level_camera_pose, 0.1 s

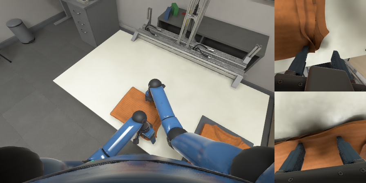R 106 837 431, 1 100 1, 76 0 -65, 74. L 74 818 173, 28 93 -24, 71 -37 -60, 57. Base. Head 0 58. Camera 858, 0 85 53, 100 0 0
R526709358501600501576500435074 L519705293528593476571463440057 B500500500 E500500

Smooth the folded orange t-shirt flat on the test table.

R526710358501600500576499435074 L520705292531591473570459441057 E500499
